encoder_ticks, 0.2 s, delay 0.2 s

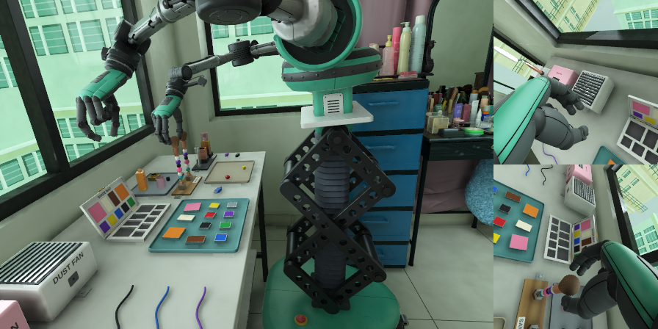R joints 89 22 -97 88 90 -46 -8, 484 82 193, 0 -3 -100, 30 95 -2, 41, tips 15 19 124, 24 75 125, 6 74 125, -10 40 66, -22 40 59. L joints 118 66 -117 108 -119 90 -78, 501 378 287, 1 0 -100, -50 -87 -1, 24, tips 15 -27 125, 24 -67 126, 6 -67 125, -10 -40 66, -21 -39 60. Torso joints 302. Base. Camera 59 938 414, 20 -92 -34, -98 -18 -8
3058,2296,945,3045,3070,1530,1956,41,15,19,124,24,75,125,6,74,125,-10,40,66,-22,40,59,3396,2802,712,3282,694,3068,1163,24,15,-27,125,24,-67,126,6,-67,125,-10,-40,66,-21,-39,60,302,0,0,2048

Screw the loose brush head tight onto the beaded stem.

2964,2143,1105,2726,3302,1199,1239,41,15,18,124,24,74,125,6,74,125,-10,40,66,-22,40,59,3394,2802,711,3281,693,3066,1163,25,15,-27,125,24,-67,126,6,-67,125,-10,-40,65,-21,-39,60,303,0,0,2048
